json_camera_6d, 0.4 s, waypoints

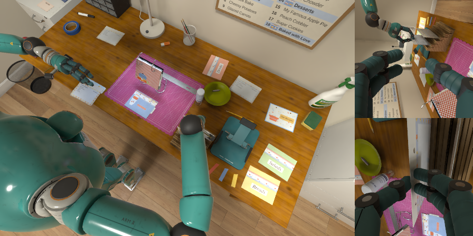R 93 36 760, 21 5 98, -53 84 7, 0, tips 0 -8 145, 12 7 146, -12 6 146. L -355 -151 694, 84 53 9, -28 28 92, 30, tips 0 24 145, 12 -23 147, -12 -23 146. Base. Camera 948, -1 -35 -94
{"right": {"position": [0.093, 0.036, 0.760], "rotation": [0.819, 0.535, -0.207, -0.532, 0.843, 0.074], "gripper": 0.000, "thumb": [0.000, -0.008, 0.145], "index": [0.012, 0.007, 0.146], "middle": [-0.012, 0.006, 0.146]}, "left": {"position": [-0.355, -0.151, 0.694], "rotation": [-0.465, 0.800, -0.380, -0.278, 0.276, 0.920], "gripper": 0.030, "thumb": [0.000, 0.024, 0.145], "index": [0.012, -0.023, 0.147], "middle": [-0.012, -0.023, 0.146]}, "base": [0.000, 0.000, 0.000]}

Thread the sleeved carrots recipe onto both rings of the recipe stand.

{"right": {"position": [0.095, 0.021, 0.724], "rotation": [0.819, 0.531, -0.216, -0.565, 0.813, -0.143], "gripper": 0.000, "thumb": [0.000, 0.001, 0.140], "index": [0.012, 0.001, 0.143], "middle": [-0.012, -0.002, 0.143]}, "left": {"position": [-0.355, -0.151, 0.694], "rotation": [-0.465, 0.800, -0.380, -0.278, 0.276, 0.920], "gripper": 0.030, "thumb": [0.000, 0.024, 0.145], "index": [0.012, -0.023, 0.146], "middle": [-0.012, -0.022, 0.146]}, "base": [0.000, 0.000, 0.000]}
